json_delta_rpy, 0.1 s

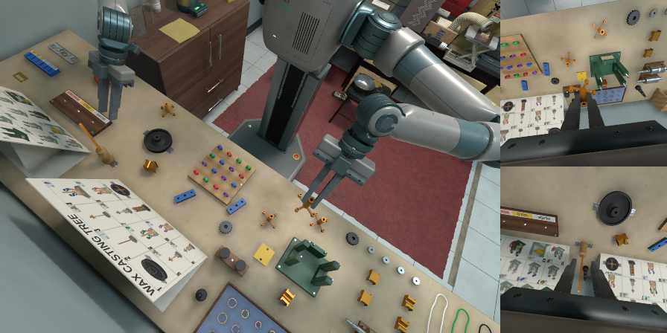R 709 -309 1042, 50 1 -87, -1 100 0, 35. L 596 350 1118, 50 0 -86, 0 100 0, 15. Base. Camera 906 287 1696, -44 -18 -88, -58 81 12

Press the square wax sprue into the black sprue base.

{"right": {"position": {"x": 3.1, "y": -0.6, "z": -9.3}}, "left": {"position": {"x": -0.4, "y": -27.4, "z": 0.2}, "grip": 0.00}}
